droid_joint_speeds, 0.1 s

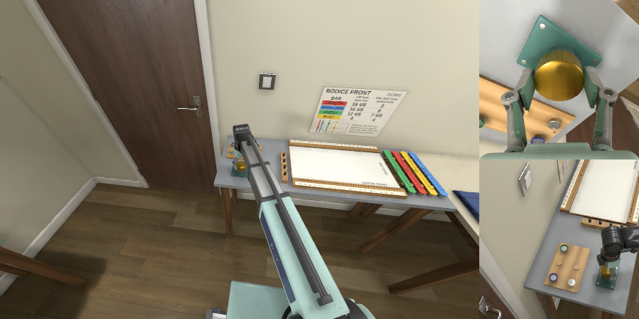R joints -22 90 124 124 0 -90 166, 709 259 62, 0 0 -100, -58 81 0, 58. Torso joints 601. Camera 35 180 792, 70 9 -71, 13 -99 0

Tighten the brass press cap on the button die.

[0.00, 0.00, 0.000, 0.000, 0.00, 0.00, 0.00, 0.53, 0.000]
